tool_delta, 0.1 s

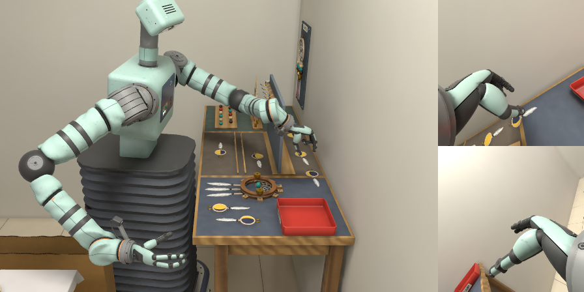R -114 715 898, 91 -8 41, 42 5 -91, 81, tips 13 -10 103, 18 89 104, 3 90 105. L 309 634 1317, 24 97 -2, -96 23 -16, 24, tips 12 -14 104, 13 -65 107, 5 -37 62. Base. Camera 798, 0 42 91, 100 0 0

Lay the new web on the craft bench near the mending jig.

R500500500500500500500 L474475457495494509501t500500500i500499499m500500500 B500500500
